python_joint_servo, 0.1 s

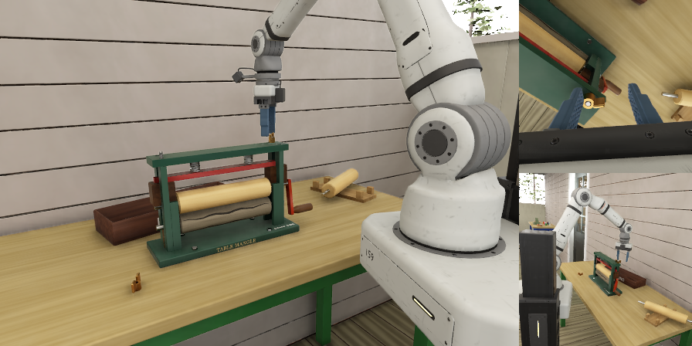R joints 66 22 101 0 57 -41, 269 -471 266, 1 0 -100, -43 -90 0, 56. Torso joints 511. Base. Camera 449 494 390, -15 -96 -24, -99 16 -2
arm.servo_j([1.155, 0.378, 1.766, 0.009, 0.994, -0.711])
arm.gripper.move(0.056)
torso.move(0.511)
base.move(0.000, 0.000, 0.000)

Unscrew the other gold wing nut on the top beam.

arm.servo_j([1.170, 0.333, 1.835, -0.001, 0.970, -0.642])
